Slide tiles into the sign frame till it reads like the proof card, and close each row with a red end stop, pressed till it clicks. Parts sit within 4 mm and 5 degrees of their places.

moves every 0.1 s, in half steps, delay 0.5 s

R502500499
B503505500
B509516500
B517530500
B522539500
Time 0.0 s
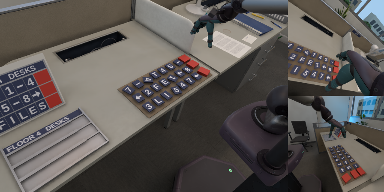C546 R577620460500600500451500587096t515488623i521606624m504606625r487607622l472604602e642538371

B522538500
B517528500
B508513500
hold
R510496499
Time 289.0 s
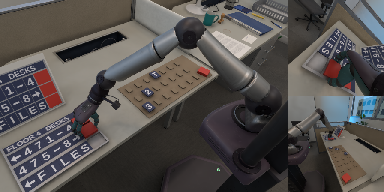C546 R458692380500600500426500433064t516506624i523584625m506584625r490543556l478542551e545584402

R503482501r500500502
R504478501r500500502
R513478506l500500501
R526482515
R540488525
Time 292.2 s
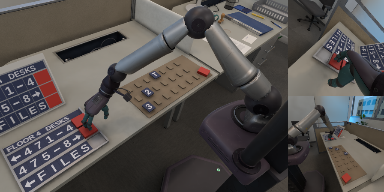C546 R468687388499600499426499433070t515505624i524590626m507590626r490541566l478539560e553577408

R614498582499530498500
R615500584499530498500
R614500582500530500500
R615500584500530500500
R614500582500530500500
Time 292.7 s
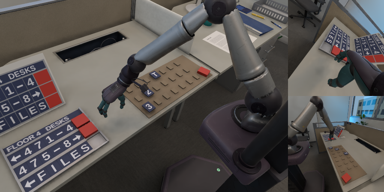C546 R486682401499600500416500446069t515505624i524588625m507589625r490541566l478539560e568565414

R614498582500530500500e594484523
R614500582500530500500
R615500584500530500500
R615500584500530500500
R616500583499530498500
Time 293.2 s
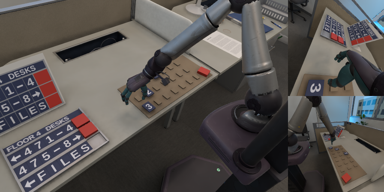C546 R510682419500600500406500466069t515505624i524589625m507589625r490541566l478539560e588560424

R614500582499530498500
R614500582499530498500e564490489
R614500582500530500500e559492487
R614500582502530499500
R614500582502530499500
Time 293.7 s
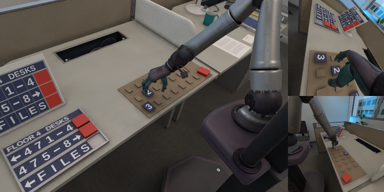C546 R534682437499600500401499488069t515505624i524589625m507589625r490541566l478539560e608557429

R612500583500530500500
R612500583500530500500
R612500583500530500500
R614500582499530498500
R614498582499530498500
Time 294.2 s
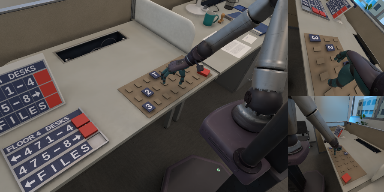C546 R557682455499600500400499510069t515505624i524589625m507589625r490541566l478539560e623556427

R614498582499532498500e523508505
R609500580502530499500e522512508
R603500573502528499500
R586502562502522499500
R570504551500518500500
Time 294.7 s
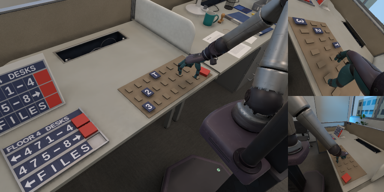C546 R581682473499600500405499531069t515505624i524589625m507589625r490541566l478539560e633557426

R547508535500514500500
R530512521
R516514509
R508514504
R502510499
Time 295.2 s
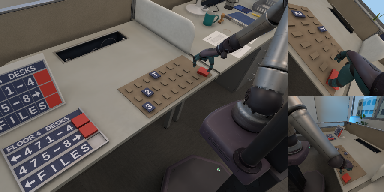C546 R603682489500600500414500550069t515505624i524589625m507589625r490541566l478539560e637559427

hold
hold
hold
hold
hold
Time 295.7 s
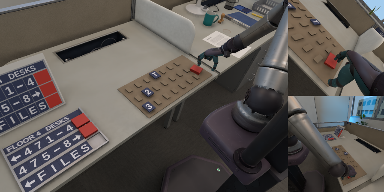C546 R610685494500600500417500556069t515505624i524589625m507589625r490541566l478539560e640562430

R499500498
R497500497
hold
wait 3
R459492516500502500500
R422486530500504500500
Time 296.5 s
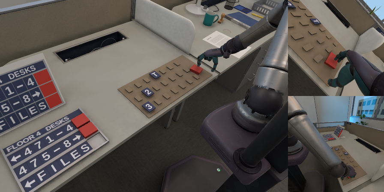C546 R610685494500600500417500556069t515505624i524589625m507589625r490541566l478539560e640563431

R419490529
R453500516
hold
R499504498
hold
hold
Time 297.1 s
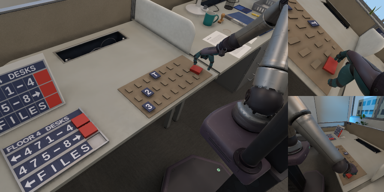C546 R602684497500600499418500557069t515505624i524589625m507589625r490541566l478539560e637563432

hold
R503512497
R505524496
R505532496
R504530499
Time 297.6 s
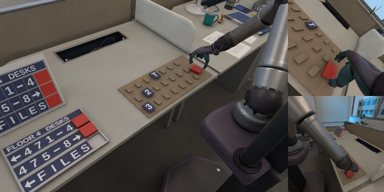C546 R599685499500600500418500557069t515505624i524589625m507589625r490541566l478539560e635563434

R501524497
R501516497
hold
hold
hold
Rt500505500i500495500m500495500
